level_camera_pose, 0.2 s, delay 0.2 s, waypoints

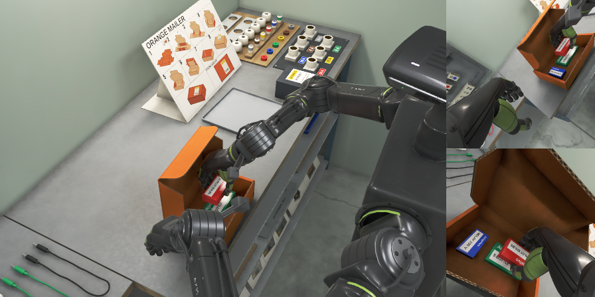R -20 892 826, 0 100 -1, -90 1 43, 40, tips 15 18 124, 21 73 125, 4 73 125, -13 73 121, -27 69 109. L -89 782 538, 1 100 -1, 63 -2 -78, 52, tips 15 -14 124, 21 -80 125, 4 -81 125, -13 -81 122, -27 -83 109. Base. Camera 1797, 0 67 74, 100 0 0
R495723457500600499410501543040t500500500i500500500m500500500r500500500l500500500 L478695385501600499563498422052t500500500i500500500m500500500r500500500l500500500 B500500500

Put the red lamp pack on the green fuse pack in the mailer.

R495732457500600499410500543026t500503500i500499500m500499500r500499500 L478695384501600499563498422052t500499500
